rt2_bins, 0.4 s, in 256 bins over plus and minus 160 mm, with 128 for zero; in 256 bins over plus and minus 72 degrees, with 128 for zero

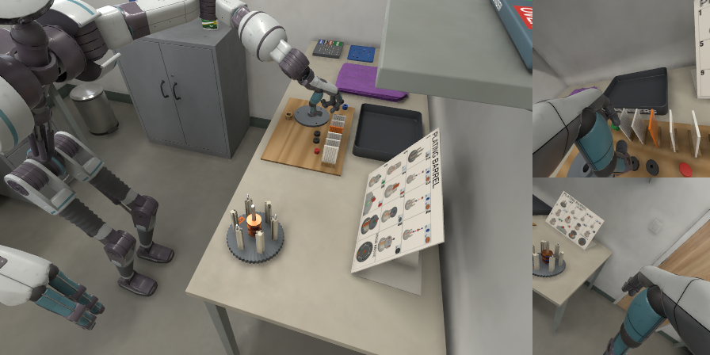R 515 -496 338, 0 0 -100, 100 0 0, 119, tips 21 -14 152, 30 130 154, 6 130 155. L 860 455 120, 12 -8 -99, -82 -57 -5, 18, tips 24 -31 133, 26 -86 135, 9 -54 93. Base. Camera 915 -585 844, -20 65 -73, 96 27 -2

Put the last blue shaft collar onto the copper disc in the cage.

0 128 128 128 128 128 128 0 128 128 128 128 128 128 128 128 128 149 218 119 128 126 129 215 128 128 128 128 128 128 128 128 128 128 128 128
